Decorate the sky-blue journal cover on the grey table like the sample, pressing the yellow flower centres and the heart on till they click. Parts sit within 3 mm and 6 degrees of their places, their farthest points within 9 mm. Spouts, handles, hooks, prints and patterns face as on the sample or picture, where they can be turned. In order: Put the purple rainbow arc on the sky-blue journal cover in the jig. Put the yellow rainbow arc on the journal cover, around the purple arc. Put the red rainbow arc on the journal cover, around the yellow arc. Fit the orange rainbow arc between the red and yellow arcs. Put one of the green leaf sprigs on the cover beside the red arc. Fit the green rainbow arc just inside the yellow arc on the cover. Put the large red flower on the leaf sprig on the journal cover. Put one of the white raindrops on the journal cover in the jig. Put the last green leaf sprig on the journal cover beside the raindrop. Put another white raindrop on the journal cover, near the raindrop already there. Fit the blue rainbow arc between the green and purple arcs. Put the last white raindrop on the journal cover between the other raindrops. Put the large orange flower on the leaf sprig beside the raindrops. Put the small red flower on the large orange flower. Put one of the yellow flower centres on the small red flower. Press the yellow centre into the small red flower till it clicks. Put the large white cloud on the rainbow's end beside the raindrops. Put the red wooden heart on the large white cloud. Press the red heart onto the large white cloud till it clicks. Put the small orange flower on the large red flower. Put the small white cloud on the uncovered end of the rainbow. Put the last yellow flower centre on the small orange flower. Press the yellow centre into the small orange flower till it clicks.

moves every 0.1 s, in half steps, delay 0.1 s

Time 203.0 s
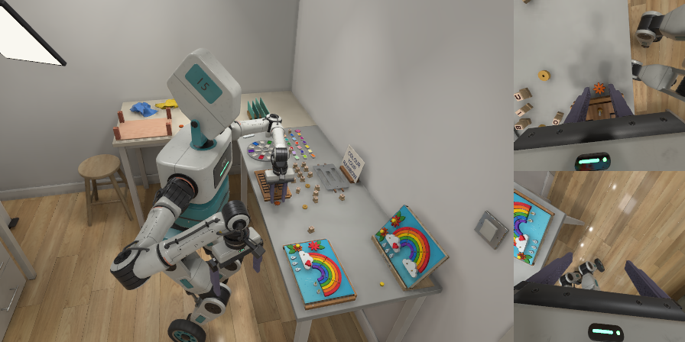C536 R487707401500600500419500442128e421672385 L528760549499600500402499482044e522694624

L500508500
L500504500
hold
hold
L500498500500498500460
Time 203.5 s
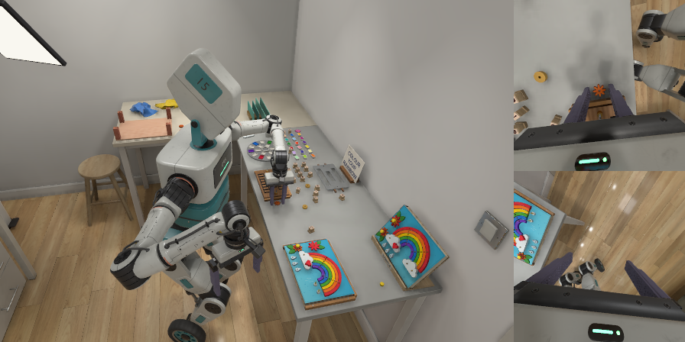C536 R487707401500600500419500442128e421672385 L528763549500600500402499482044e522695624

L500498500500498500460
L500500500500500500460
hold
L500500500500500500461
hold
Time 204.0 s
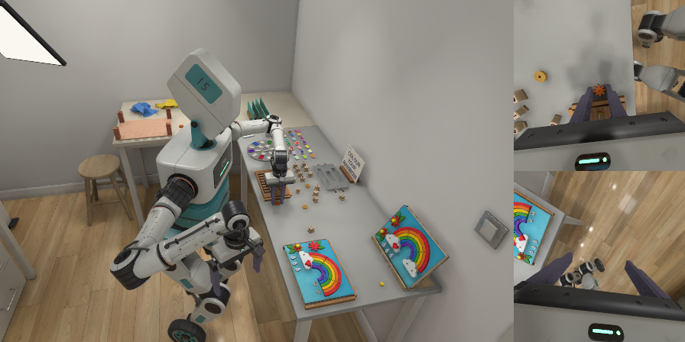C536 R487707401500600500419500442128e421672385 L528762549500600500402499482031e522695624

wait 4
L500496500
L500486500
L501470498
L502456494
L509446478
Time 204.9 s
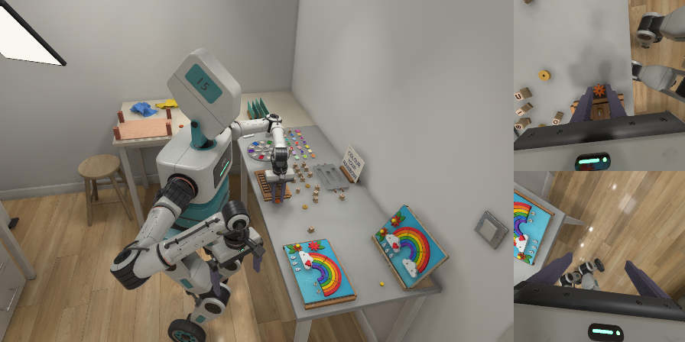C536 R487707401500600500419500442128e421672385 L528758548500600499402500481031e522694624

L519444458
L531450434e544474434
L539460414
L542474406501498498500
L542488404
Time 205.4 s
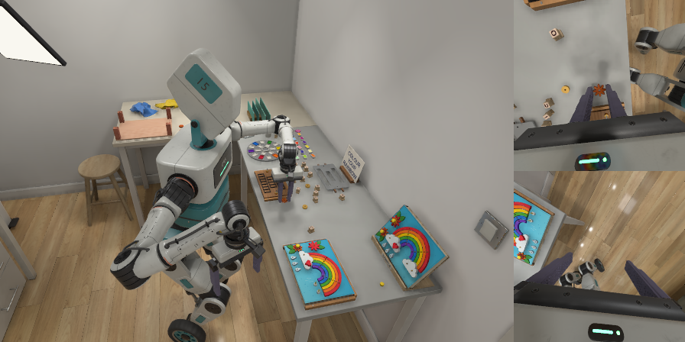C536 R487707401500600500419500442128e421672385 L535745532499600500402499481031e532688609

L544498405
L545500403
L545502403498498499500
L546502405
L546502405
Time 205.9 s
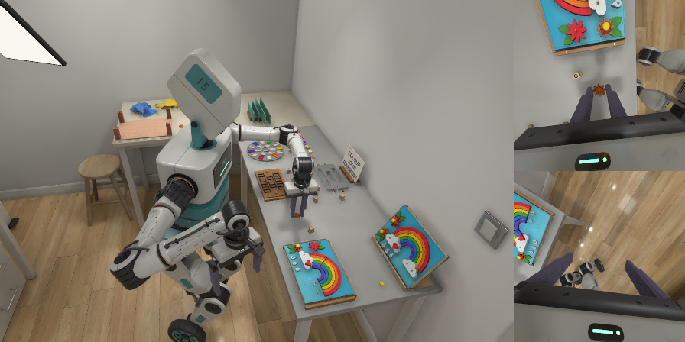C536 R487707401500600500419500442128e421672385 L547744506498600501402499480031e538687582

L545500403
L544502405
L542504412497498495500
L536510432
L526516449
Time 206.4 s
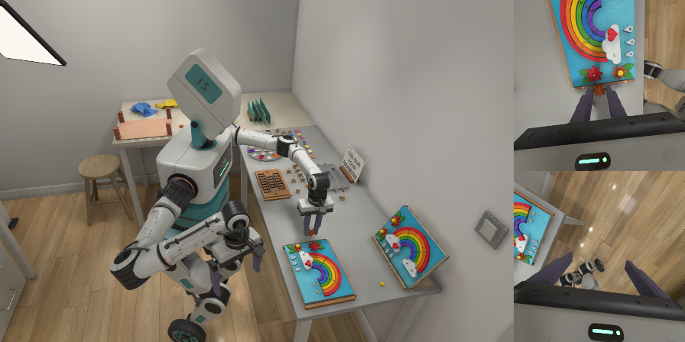C536 R487708401500600500419500442128e421672385 L558744481499600500402499479031e534684554

L517520472
L508522488
L505518497500500500500
L502512501
L499508502
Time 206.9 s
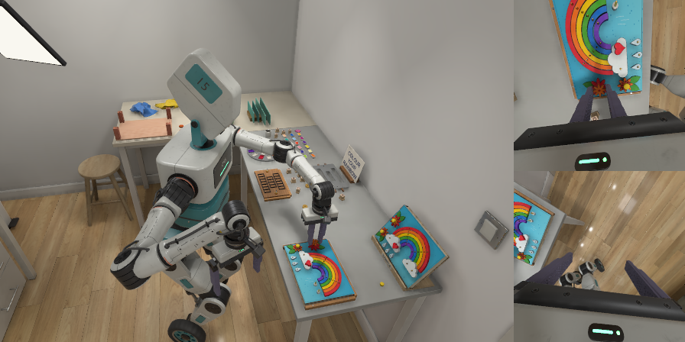C536 R487707401500600500419500442128e421672385 L561749475500600500402500479031e531685544

hold
hold
hold
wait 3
L501504498
L501508498
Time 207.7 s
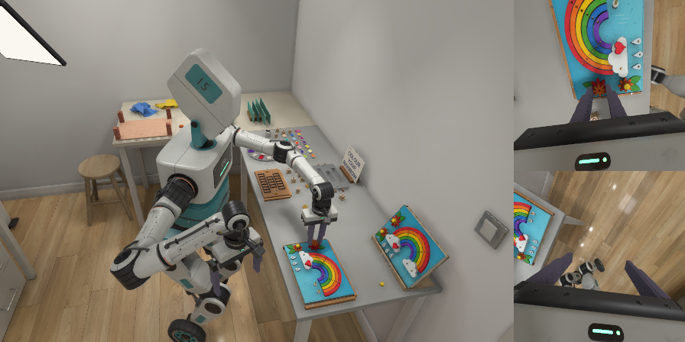C536 R487707401500600500419500442128e421672385 L561750476500600500402500479031e531685544

L500514500
L500518500
L500514500
L500508500500500500510
L500504500500500500506
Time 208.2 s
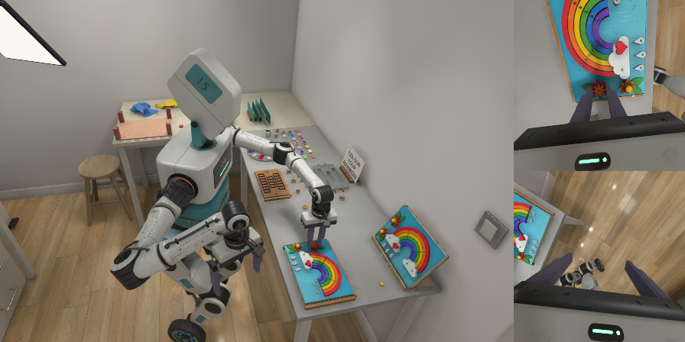C536 R487707401500600500419500442128e421672385 L561753475500600500402500479031e530687544

hold
hold
hold
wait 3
L500494500
L500486500
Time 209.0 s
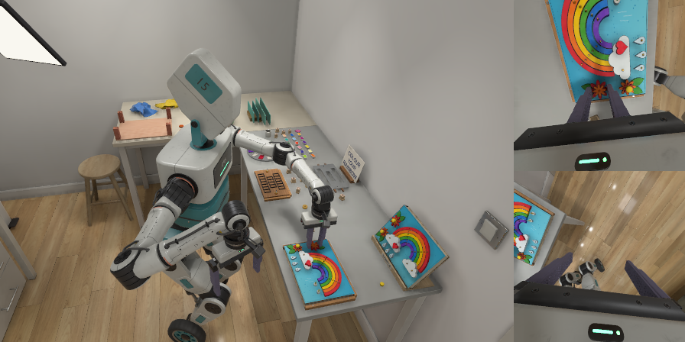C536 R487707401500600500419500442128e421672385 L561754475500600500402500479037e530687544

L499472504501498498500
L498460514501496498515
L491462537500492500500
L480474563499486502500
L476486585499482502500
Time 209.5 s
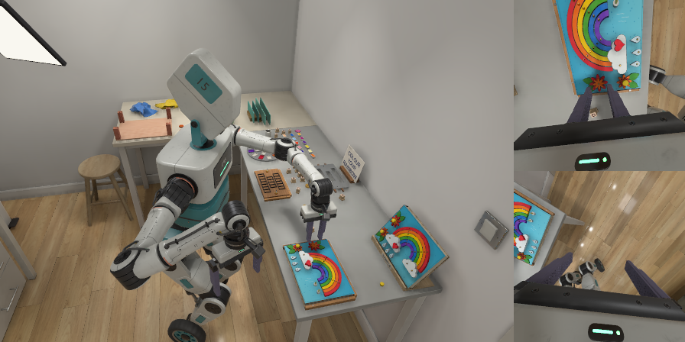C536 R487708400500600500419500442128e421672385 L560746479501600500403501476037e533684549

L472494596500480500500
L469500599500478500500
L467502601501476503500
L468502603501476503500
L468500603501478503500
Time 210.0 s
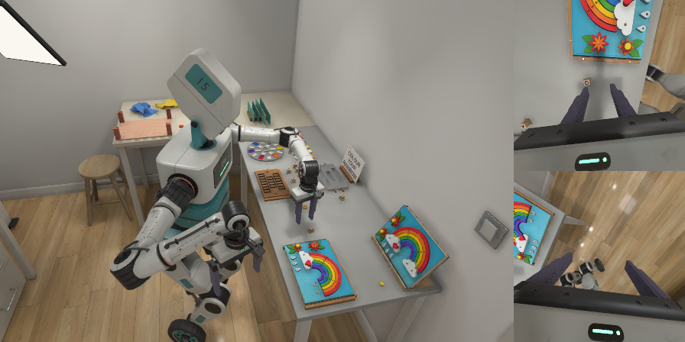C536 R487707401500600500419500442128e421672385 L552744504502600499410501457052e538686578

L469500601501478503500
L469502601501476503500
L469502601501476503500
L471502602501478503500
L471502602501478503500
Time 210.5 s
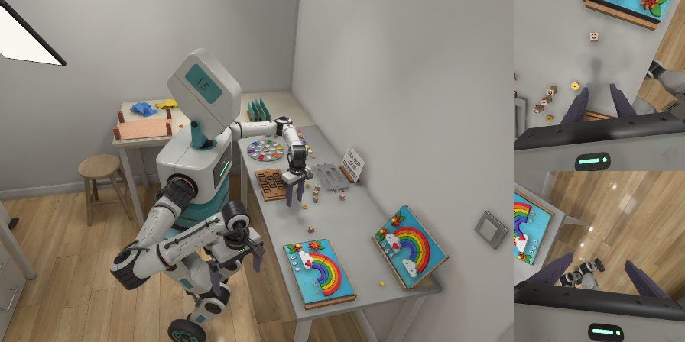C536 R487708401500600500419500442128e421673385 L544744532501600499421501439052e533687606

L469502601501478503500
L469500601501478503500
L471500602502478501500
L471500602502476501500
L469500601501476503500
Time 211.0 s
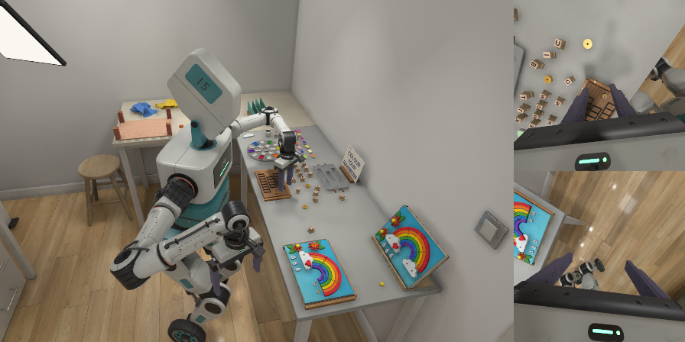C536 R487707401500600500419500442128e421672385 L536744560501600499436500424052e516687632

L471500600501478503500
L471502600502478501500
L469500601502478501500
L469500601500478500500
L471500602500478500500
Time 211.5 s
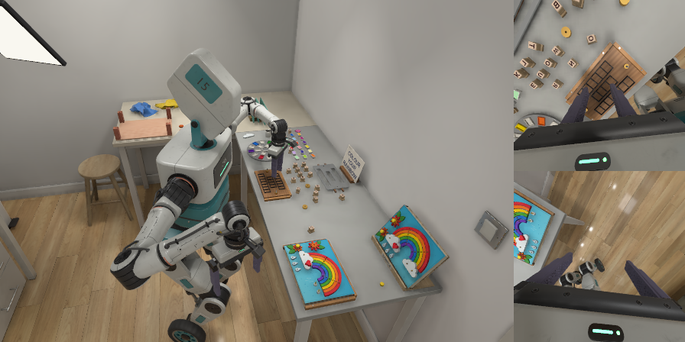C536 R487707401500600500419500442128e421672385 L528744587501600500454500411052e487682651

L471500602502478501500e386480517
L471500600502478501500e393488507
L471500600502476501500e400484498
L469500601502476501500e409484491
L469500601502478501500e416486487
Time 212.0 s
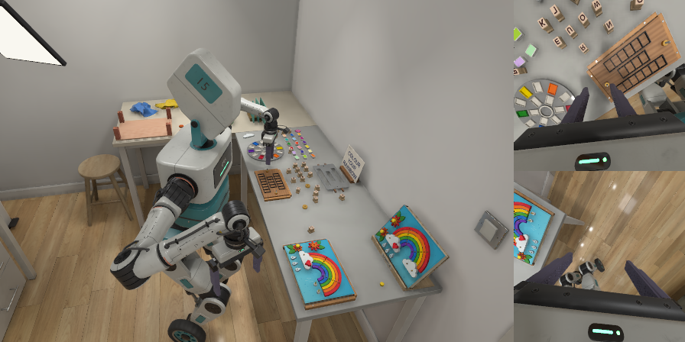C536 R487707401500600500419500442128e421672385 L519744615501600500474500404052e455676655

L471500602500478500500e428490484
L471500602500478500500e438490483
L471500600502478501500e450492485
L469500599502478501500e462498486
L469500601502478501500e468500488
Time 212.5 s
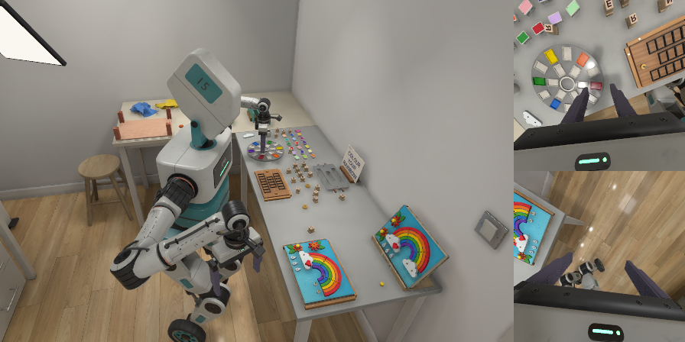C536 R487707401500600500419500442128e421672385 L511744643501600500495500400052e436673651

L471500602502476501500e478498491
L471500600502476501500e487496494
L471500600502478501500e496502499
L471500602502478501500
L471500600502478501500
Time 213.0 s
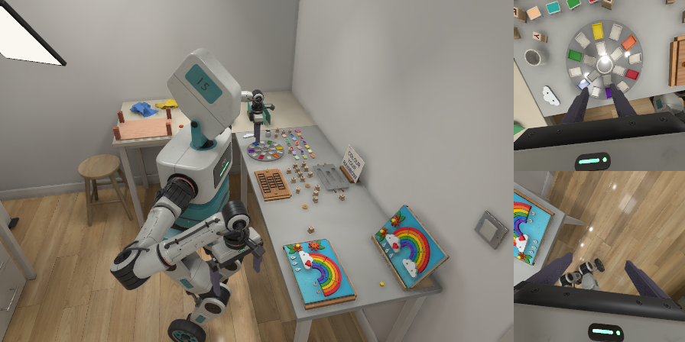C536 R487707401500600500419500442128e421672385 L503744670500600500516500401052e431673649

L471500600502478501500
L471500600502478501500e522506509
L472502598502478501500e528510511
L473504592502480501500e536510513
L479514573502484501500
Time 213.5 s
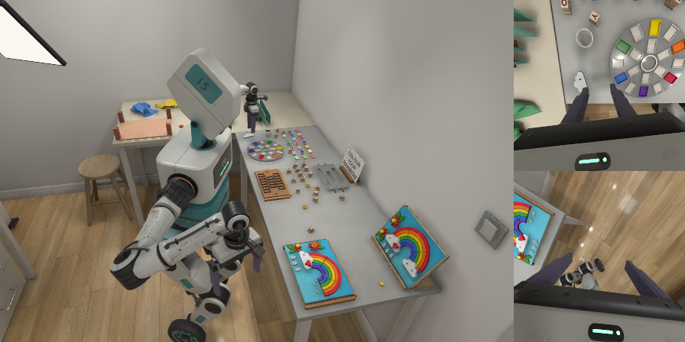C536 R487708401500600500419500442128e421673385 L494744698500600499537499407052e436674651

L486524552502488501500
L495530530
L498532512503498499500
L501528504
L502520501
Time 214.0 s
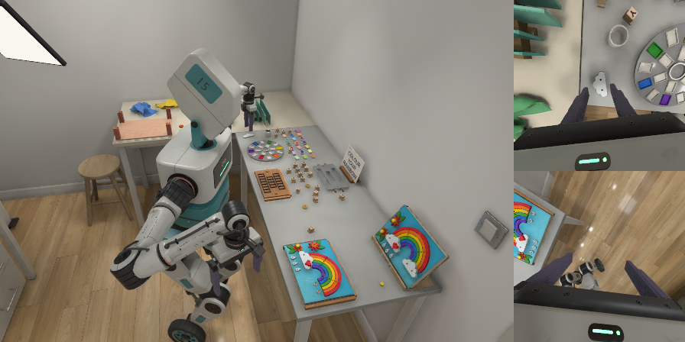C536 R487707401500600500419500442128e421672385 L491751710500600500545500411052e442677653

L503512499
L500506500
hold
hold
hold
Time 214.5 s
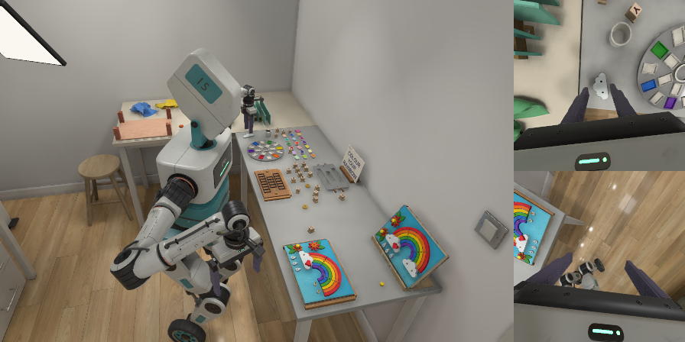C536 R487707401500600500419500442128e421672385 L491754710501600500546500411052e442678653

L499506497499500502500
L497512497
L499522497
L500530500
L502530501
L500524500
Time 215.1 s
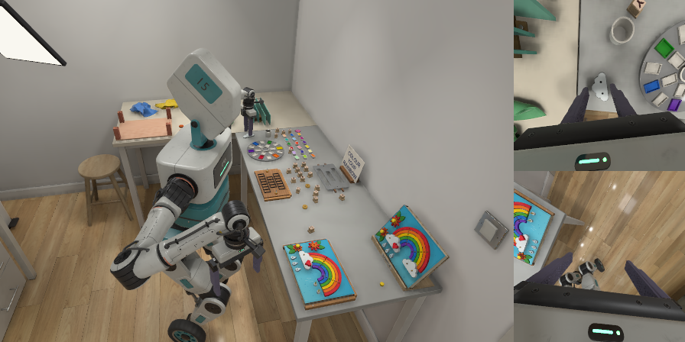C536 R487707401500600500419500442128e421672385 L490758710500600500546500411052e443679653

L500516500
L500508500
hold
hold
L500500500500500500460
L500500500500500500460
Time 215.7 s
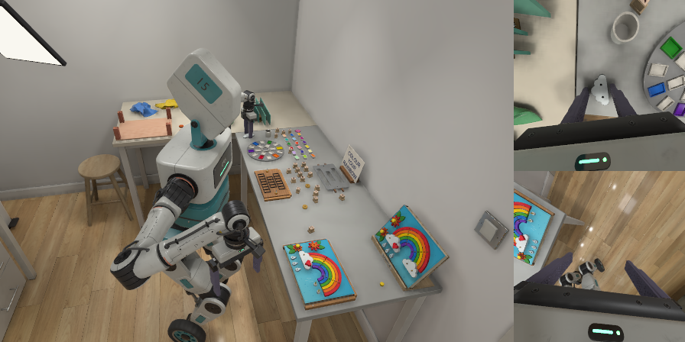C536 R487707401500600500419500442128e421672385 L490762710500600500546500411052e443680654

L500500500500500500460
hold
L500500500500500500490
L500500500500500500490
L500500500500500500490
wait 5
L500494500
L500486500
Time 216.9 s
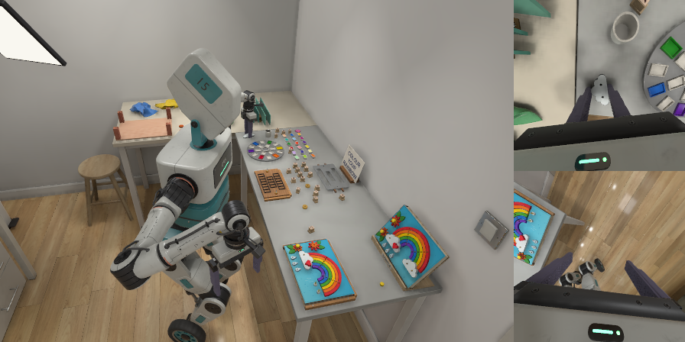C536 R487707401500600500419500442128e421672385 L490762710500600500546500411039e443680654

L500472500e496494499
L500456500e494494498
L498448499
L500446494
L507448477500506500500
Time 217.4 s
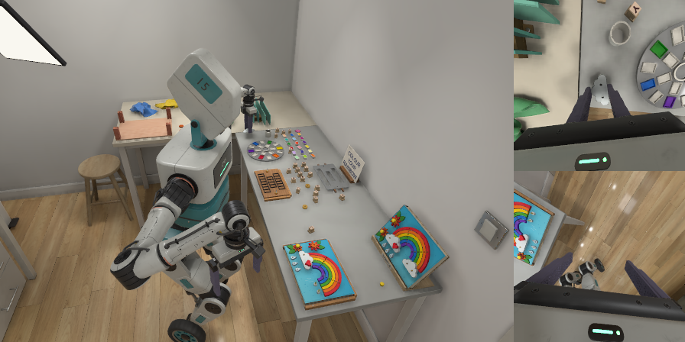C536 R487708401500600500419500442128e421673385 L490752710500600500546500411039e442678653

L514456456500512500500
L519470433500520500500
L524484417500524500500e464492487
L524494422498522499500e472498489
L520498435497518501500e487504496
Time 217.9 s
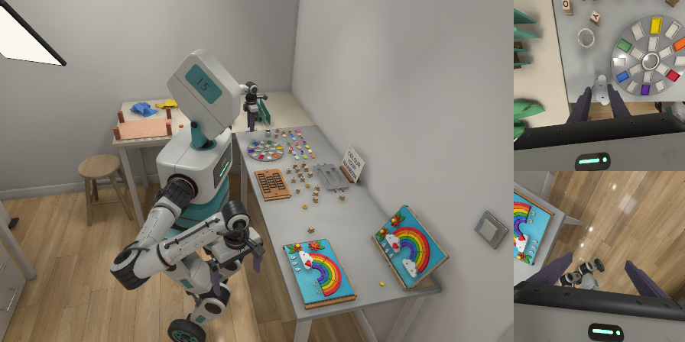C536 R487708401500600500419500442128e421673385 L495743694500600502531502405039e434673650

L513502458497512501500e494502498
L507502479498506499500
hold
L501500498
hold
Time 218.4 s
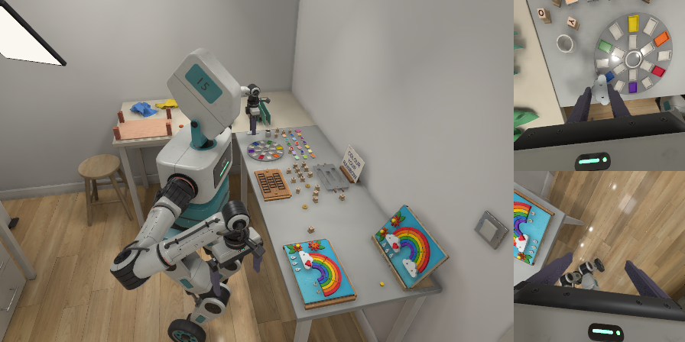C536 R487707401500600500419500442128e421672385 L497743686500600500524500403039e432673650

hold
B501500497
B502500489
B504500478
L503500499 B506500467
R498500499 B508500457
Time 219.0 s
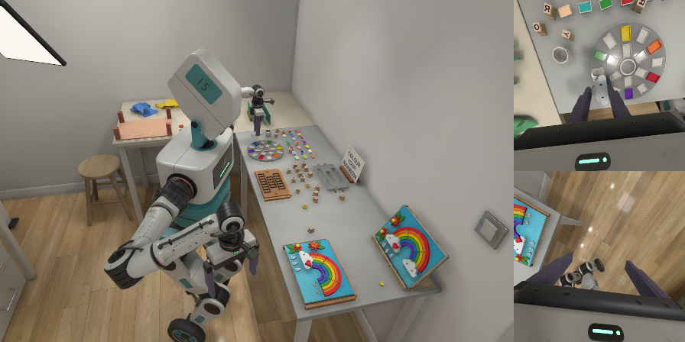C536 R482707398500600500416500446128e417672385 L506743683500600500519500402039e437673649

L503500499 B510499447
B512499439
L501498498 B513499432
B514499428
R498500499 B514499424
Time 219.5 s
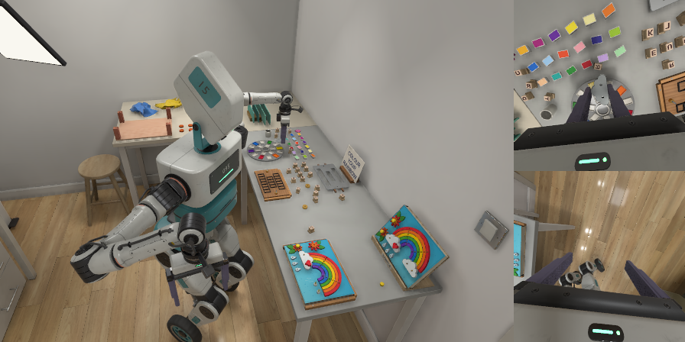C536 R459707388500600500406500466128e394673390 L546743660500600500497500400039e469673644

L501500498 B515499423
B515499423
B514499425
B513499429
L499500502 B512499434
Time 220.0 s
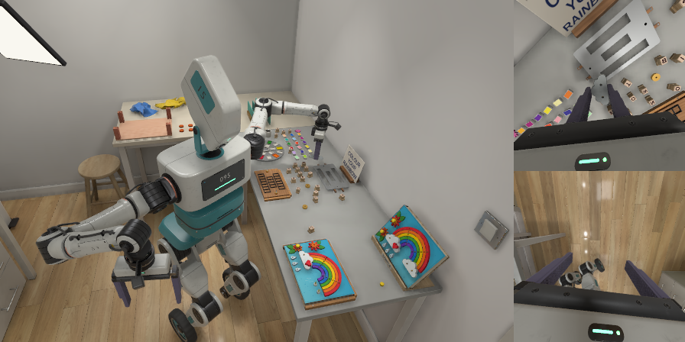C536 R426707383500600500400500494128e364673404 L588743618500600501468500405039e510673625

B511500441
B510500449
L499500502 B508500459
B506499469
R502500501 B504500480
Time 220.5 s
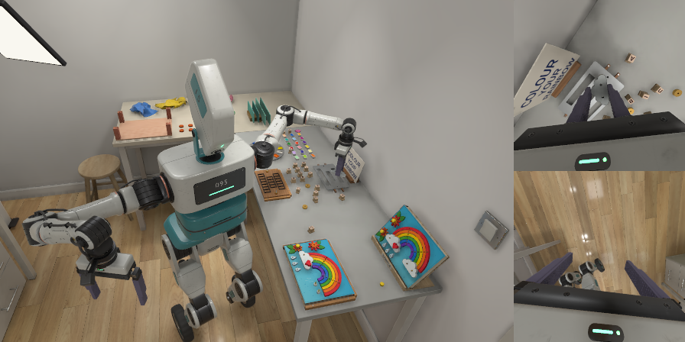C536 R404707386500600500401500514128e346673419 L609743584500600501450501413039e535673605

R503500499 L499500502
L499500504
L499500504
hold
hold
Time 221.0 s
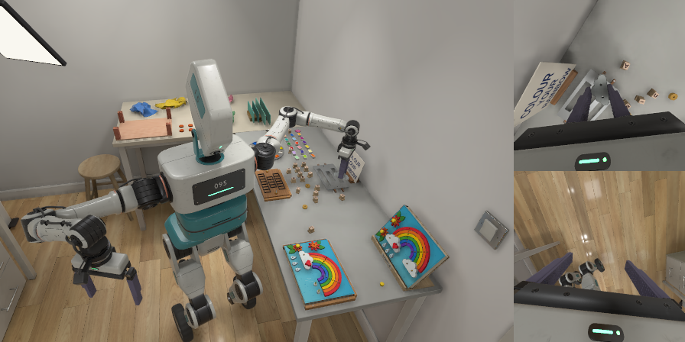C536 R402707386500600500401500516128e344672421 L610743581500600500448500414039e538673601

hold
hold
L498500493
L493500481500502500500
L484500457500508500500
L477500432498512499500
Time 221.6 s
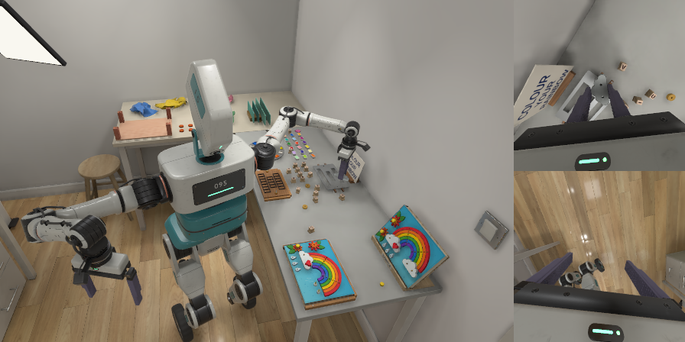C536 R402707386500600500401500516128e344672421 L610743578500600501447501415039e538673601

L472500414497512501500
L469500404499514502500e517502493
L468500402499516502500e521506492
L466498401498514499500e527504487
L466498401498514499500e535502482
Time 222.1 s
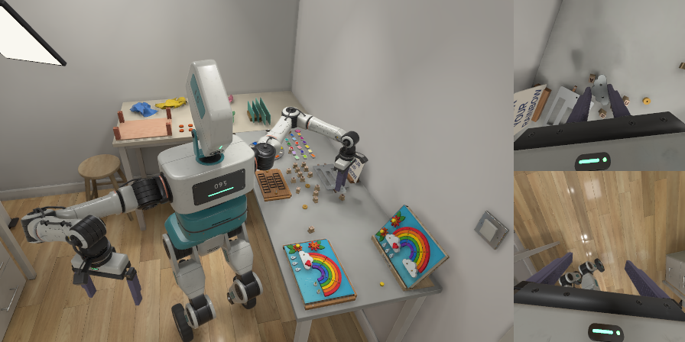C536 R402707386500600500401500516128e344673421 L601743553500600500436500423039e542673600

L466502401499516502500e543504478
L468500402499516502500e548506473
L467500404499514502500e555510465
L467500404497514501500e557512459
L466500401498514499500e562516450
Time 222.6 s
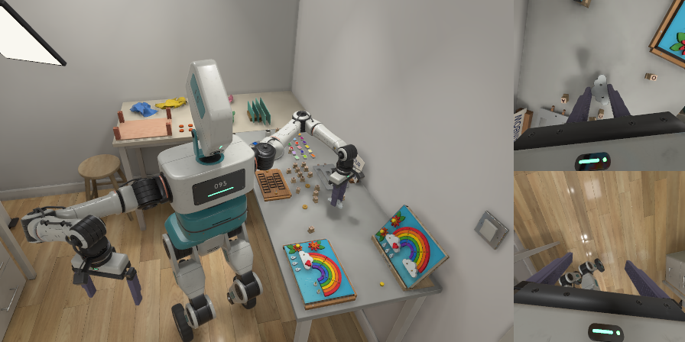C536 R402707386500600500401500516128e344672421 L592743527500600501426500432039e554674593

L466500401500514500500
L468500402500516500500
L467502404497516501500
L467500404497514501500
L468500402498514499500
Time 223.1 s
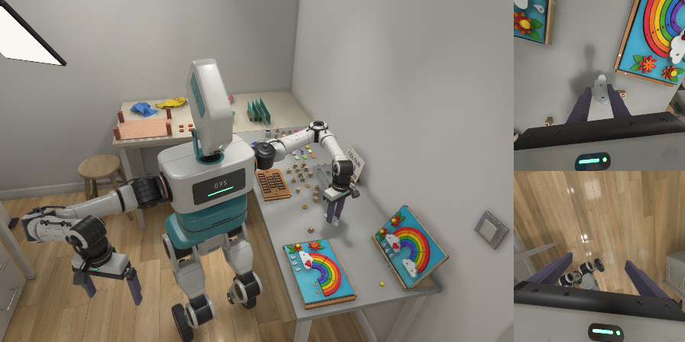C536 R402708386500600500401500516128e344672422 L583743500500600500417500444039e571678576

L468500402500514500500
L468500402500516500500
L468500402498516499500
L466500401498514499500
L466500401498514499500
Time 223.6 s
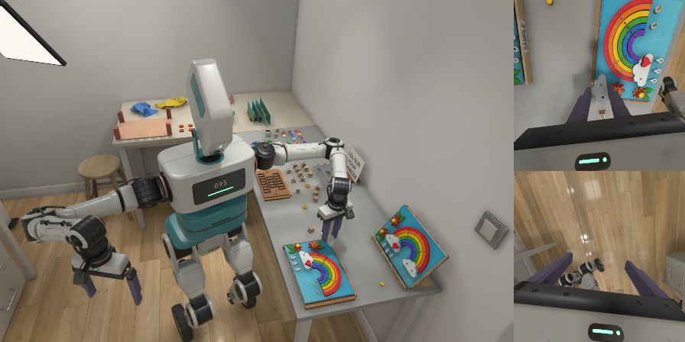C536 R402707386500600500401500516128e344672422 L574743473500600500410500456039e584684549

L468498402498516499500
L467500404498514499500
L467500404500514500500
L468500402500516500500
L469500404498514499500
